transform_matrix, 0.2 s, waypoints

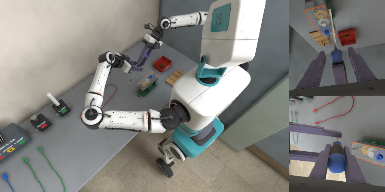R 460 70 262, -2 67 -74, 0 -74 -67, 29. L 461 93 244, 0 -71 -71, 100 0 0, 54. Base. Camera -110 484 1006, 42 -32 -85, -63 -78 -2
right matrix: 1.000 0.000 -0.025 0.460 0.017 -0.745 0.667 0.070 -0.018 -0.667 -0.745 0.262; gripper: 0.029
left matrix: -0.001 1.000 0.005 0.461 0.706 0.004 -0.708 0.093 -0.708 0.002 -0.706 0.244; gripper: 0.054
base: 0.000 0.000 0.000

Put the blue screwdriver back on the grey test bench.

right matrix: 1.000 0.000 -0.025 0.460 0.017 -0.744 0.668 0.070 -0.018 -0.668 -0.744 0.262; gripper: 0.000
left matrix: -0.002 1.000 0.006 0.460 0.705 0.006 -0.709 0.091 -0.709 0.003 -0.705 0.242
